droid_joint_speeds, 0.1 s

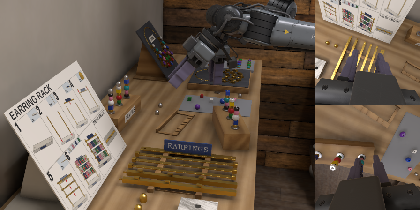R joints 1 8 -55 104 35 -100 -2, 301 -7 160, 0 0 -100, 38 -92 0, 26. L joints -25 12 7 128 -12 -62 20, 419 320 262, 65 10 -76, 8 -100 -6, 40. Torso joints 700. Base. Camera 364 1515 655, 8 -93 -36, -100 -9 1

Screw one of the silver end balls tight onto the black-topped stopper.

[0.03, -0.41, 0.81, -0.56, -0.56, 0.26, -1.17, 0.71, -0.52, 0.09, -0.12, -0.35, 0.36, 1.19, -0.41, 0.57, 0.000, 0.000, 0.000, 0.00]
